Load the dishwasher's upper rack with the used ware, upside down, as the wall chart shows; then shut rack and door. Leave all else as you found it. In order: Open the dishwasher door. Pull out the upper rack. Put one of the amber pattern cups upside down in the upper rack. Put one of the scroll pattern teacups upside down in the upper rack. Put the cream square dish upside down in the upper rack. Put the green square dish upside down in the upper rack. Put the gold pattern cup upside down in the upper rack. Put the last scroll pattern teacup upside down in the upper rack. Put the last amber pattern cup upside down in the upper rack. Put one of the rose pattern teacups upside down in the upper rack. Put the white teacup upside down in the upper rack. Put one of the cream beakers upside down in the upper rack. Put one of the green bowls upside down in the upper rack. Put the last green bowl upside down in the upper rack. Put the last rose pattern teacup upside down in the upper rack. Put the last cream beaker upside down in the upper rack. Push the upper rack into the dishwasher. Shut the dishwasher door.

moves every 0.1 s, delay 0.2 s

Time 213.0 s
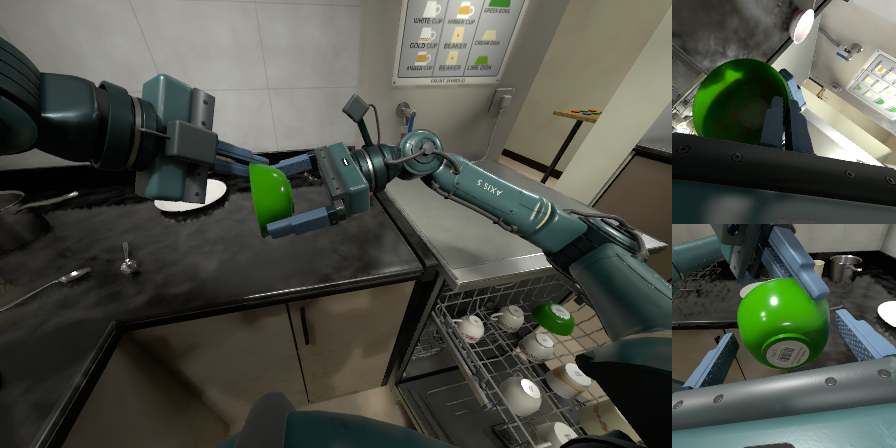C537 R473539318404519478474481595110e592558312 L473531326557551565514416553005e378534266 E486537

R501500500500500500497
hold
R500500500500500500497
hold
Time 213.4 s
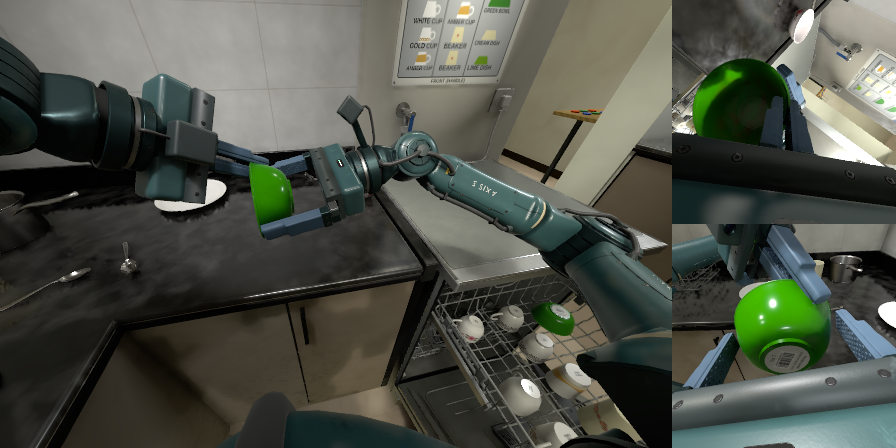C537 R472539318404519478475481595107e592558312 L473531326557551565514416553005e378534266 E486537

R500500500500500500497
hold
R500500500500500500497
hold
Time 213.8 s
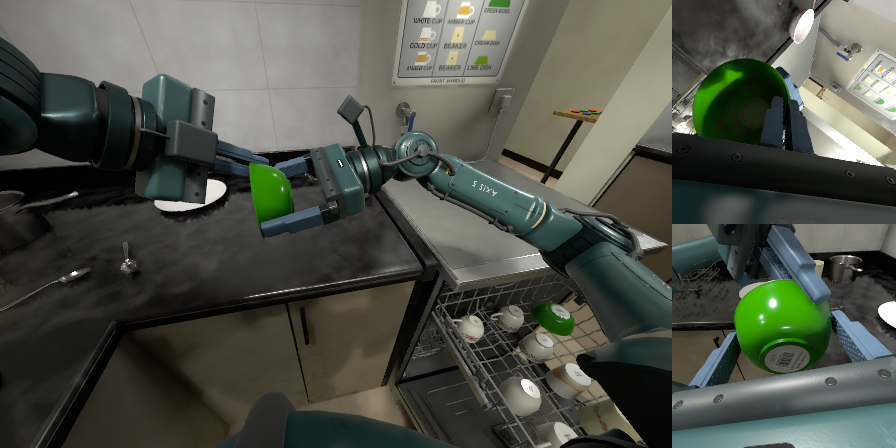C537 R472539318404519478475481595101e592558312 L473531326557551565514416553005e378534266 E486537

R500500500500500500497
hold
R500500500500500500497
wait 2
R500500499500500500497 L500500500500500500520
hold
R500500500
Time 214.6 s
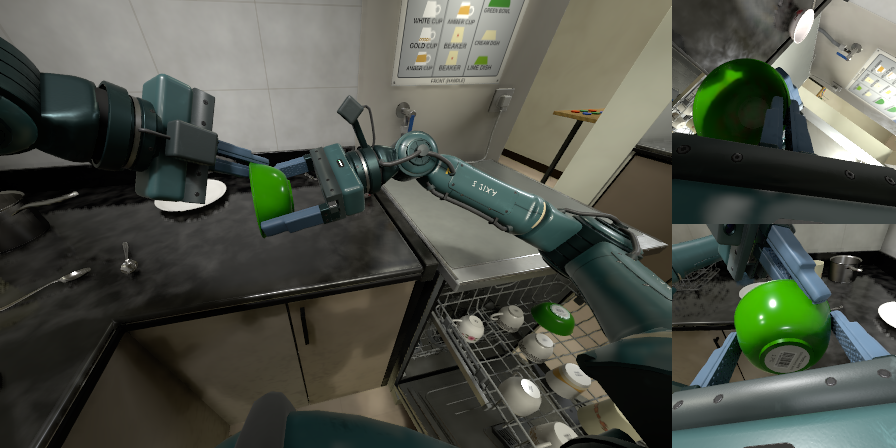C537 R472539318404519478475481595098e592558312 L473531326557551565514416553005e378534266 E486537

hold
hold
hold
R507500501 L496496495
